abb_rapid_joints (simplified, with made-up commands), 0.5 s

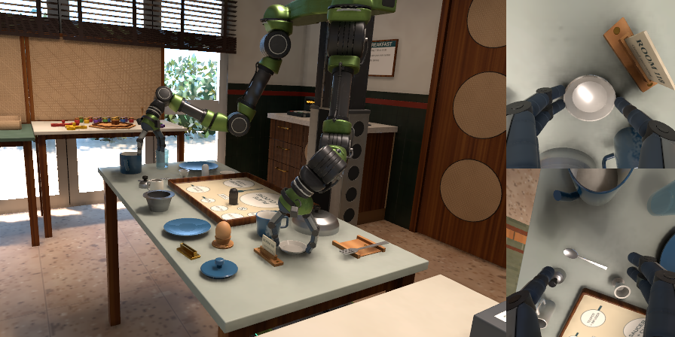R joints 21 18 97 29 -86 134, 591 -363 126, 1 -2 -100, -87 -49 0, 107, tips 0 -63 146, 12 61 147, -12 61 147. L joints 45 12 87 40 -97 96, 458 497 23, 0 0 -100, 71 -70 0, 71, tips 0 44 145, 12 -44 146, -12 -44 146. Torso joints 666. Base. Camera 1059 1275 448, -50 -84 -23, -86 50 5
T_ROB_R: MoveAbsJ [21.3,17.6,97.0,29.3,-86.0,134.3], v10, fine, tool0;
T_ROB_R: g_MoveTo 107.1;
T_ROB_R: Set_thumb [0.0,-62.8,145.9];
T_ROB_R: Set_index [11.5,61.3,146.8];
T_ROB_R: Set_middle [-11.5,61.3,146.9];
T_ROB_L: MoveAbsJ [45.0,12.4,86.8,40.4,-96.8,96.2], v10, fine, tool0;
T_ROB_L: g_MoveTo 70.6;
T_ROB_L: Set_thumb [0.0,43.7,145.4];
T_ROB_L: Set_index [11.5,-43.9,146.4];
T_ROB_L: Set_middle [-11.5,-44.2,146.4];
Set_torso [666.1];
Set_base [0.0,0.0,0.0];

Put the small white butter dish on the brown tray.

T_ROB_R: MoveAbsJ [30.2,30.0,78.2,29.1,-80.0,134.1], v300, fine, tool0;
T_ROB_R: g_MoveTo 107.7;
T_ROB_R: Set_thumb [0.0,-63.1,145.9];
T_ROB_R: Set_index [11.5,61.7,146.8];
T_ROB_R: Set_middle [-11.5,61.7,146.9];
T_ROB_L: MoveAbsJ [45.0,12.3,86.8,40.4,-96.8,96.2], v10, fine, tool0;
T_ROB_L: g_MoveTo 56.0;
T_ROB_L: Set_thumb [0.0,39.4,145.3];
T_ROB_L: Set_index [11.5,-40.8,146.4];
T_ROB_L: Set_middle [-11.5,-40.7,146.4];
Set_base [0.1,0.1,0.0];
